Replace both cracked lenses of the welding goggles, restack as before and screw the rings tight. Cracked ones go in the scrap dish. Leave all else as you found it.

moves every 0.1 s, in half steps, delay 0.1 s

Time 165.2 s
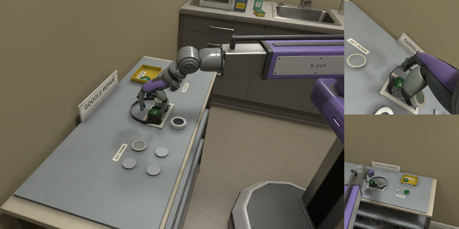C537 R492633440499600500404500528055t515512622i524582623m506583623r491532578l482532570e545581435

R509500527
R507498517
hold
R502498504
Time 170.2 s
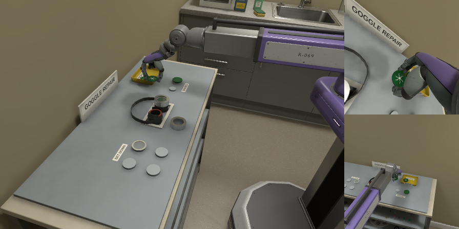C537 R488634500500600499408501539044t515515622i524573623m506575622r492530569l483531561e538582484

R487514626500508500500
R489512621502508499500
R489510600502506499500
R493506578501504502500
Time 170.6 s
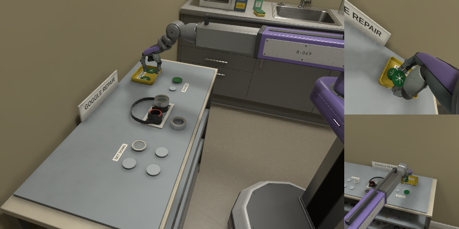C537 R485637524501600499410501543044t515515622i524573623m506575622r492530569l483531561e534585504

R495504555501504502500
R497502538
R498500522
R499498512t502507499i499495500
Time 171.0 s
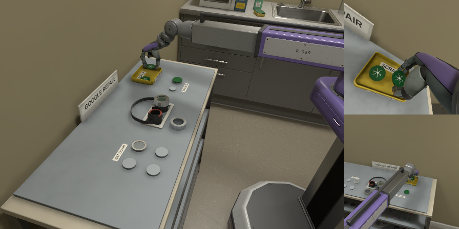C537 R483639536500600499411500545044t515515622i524573623m506575622r492530569l483531561e532586515

hold
hold
hold
hold
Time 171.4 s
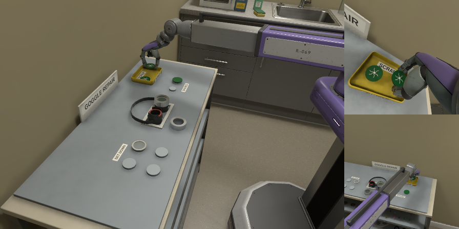C537 R483639538500600500411500545044t516515622i524573623m506575622r492530569l483531561e531586516

hold
hold
R501498497
Rt500506499
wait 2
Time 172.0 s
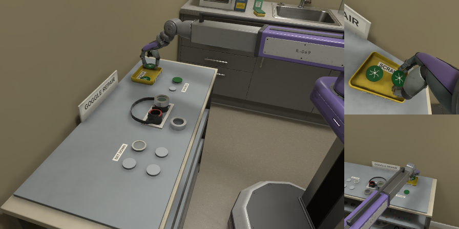C537 R483639538500600500411500545044t516515622i524573623m506575622r492530569l483531561e531586516

R502506499
R502516499
R502530499
R502538499
R502536499
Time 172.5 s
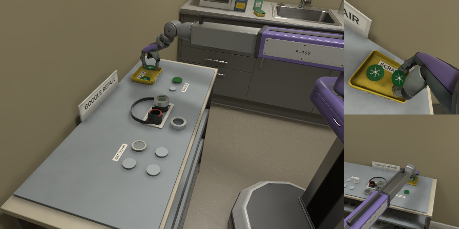C537 R483642537500600500411500545044t516515622i524573623m506575622r492530569l483531561e531589516

R500522500t499505500i500496500m500498500
R502508499t500502500i500499500m500499500r500500499l501500500
R502502499t501500500i500501500m500501500r500500499l500500499
Rt501500500r499500500l500500501
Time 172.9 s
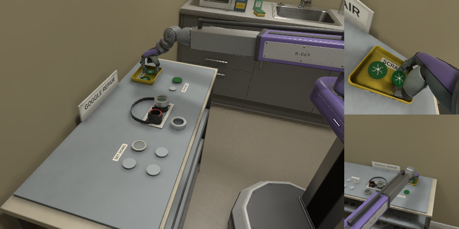C537 R483647537500600500411500545044t515514622i524573624m506575622r492530569l483531561e531593516

Rt500499500i500501500m500501500r499500500l500500501
Ri500501500m500501500r500500501l500500501
Rt500496500i500503500m500503500r501500500
Rt500494500i500504500m500504500
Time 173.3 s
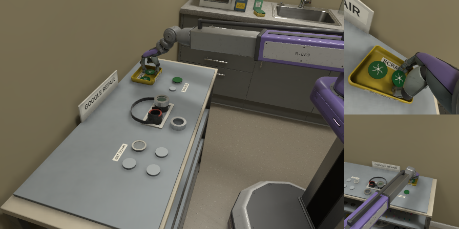C537 R483647537500600500411500545047t515514622i524575624m506576622r491529569l482530561e531594516

R502498499t500494500r500500499
hold
Rt500497500
hold
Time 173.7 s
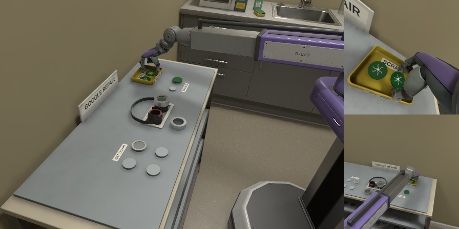C537 R483647537500600500411500545056t515509622i524579624m506580622r492530569l482530561e531593516

Rt501498499
Rt501499499
Rt501500500
Rt500501500
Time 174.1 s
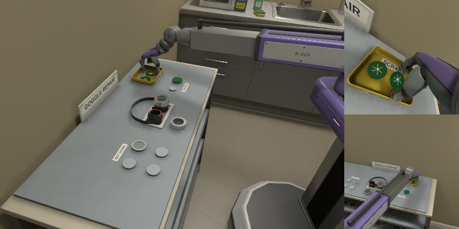C537 R483647537500600500411500545057t516507621i524579624m506580622r492530569l482530561e531594516

Rt499502500r500500502l500500502
Rt499504500i499503499m500501500r500501503
Rt499504500i499504499l500501502
Rt499504500i500503499r500501503l500501502
Ri500501500r500501506l500502507
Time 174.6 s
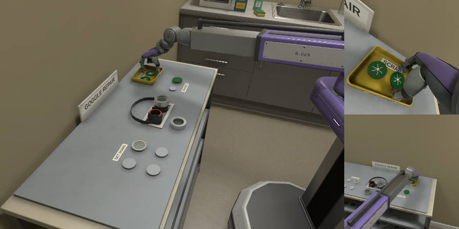C537 R483647537500600500411500545055t515511622i523581623m506581622r492530572l482531563e531594516

hold
hold
Rm500501500
Rl500500501
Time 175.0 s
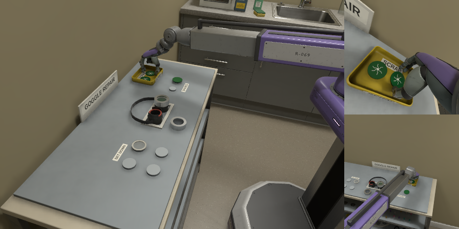C537 R483647537500600500411500545053t515513622i524582623m506582622r492531578l482532570e531594516

Rl500500501
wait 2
R502488499
R502478499
R504462498
R509454495t500498500i500501500m500502500
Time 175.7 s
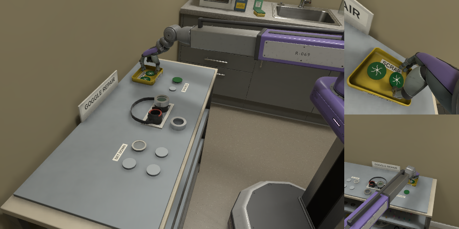C537 R483645537500600500411500545054t515513622i524582623m506582622r492531578l482532570e531592516

R524460490500496500500
R544476481500494500500
R570490470500490500500i500501500
R591498462500488500500
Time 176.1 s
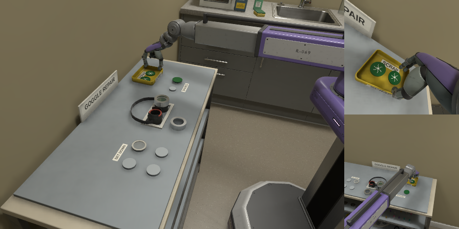C537 R488639535500600500410500543056t515512622i524583623m506583622r492531578l482532570e535587514

R603500455500484500500
R606502453500484500500
R591500459500486500500
R574502468499490498500
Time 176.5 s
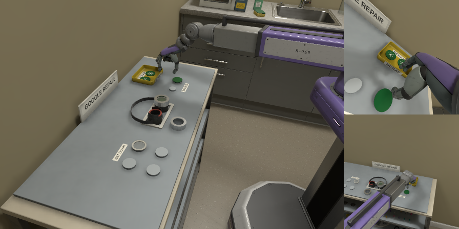C537 R507639527499600500406499534057t515511622i524583623m506583622r492531578l482532570e553586508

R550500479499492498500
R535500484
R519500490
R513500495
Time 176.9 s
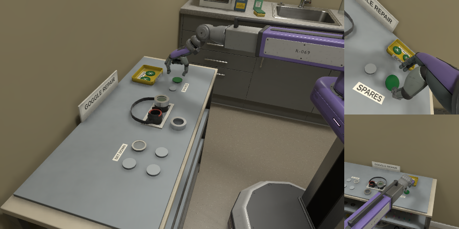C537 R516639523500600500404500529057t515511622i524583623m506583622r492531578l482532570e564586504

hold
hold
R502498499500498500500
hold
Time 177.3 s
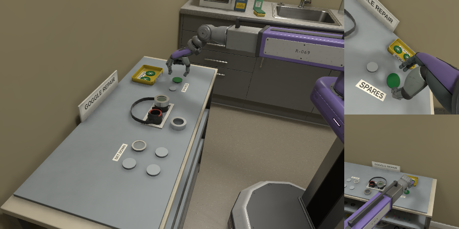C537 R517639522500600500404500529057t515511622i524583623m506583622r492531578l482532570e565587504

hold
R500498500
hold
hold
R500500500
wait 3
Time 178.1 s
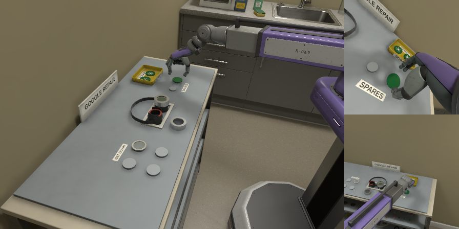C537 R517639522500600500404500529057t515511622i524583623m506583622r492531578l482532570e565587504

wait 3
R500506500
R502518499
R502532499
R502538499
R502534499
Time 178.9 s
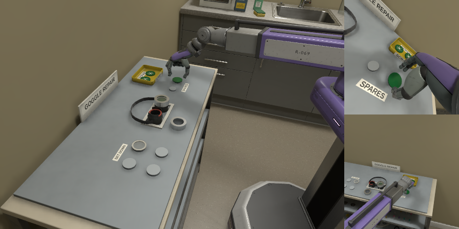C537 R517643522500600500404500529057t515511622i524583623m506583622r492531578l482532570e565589504

R502522499
R502510499
hold
hold
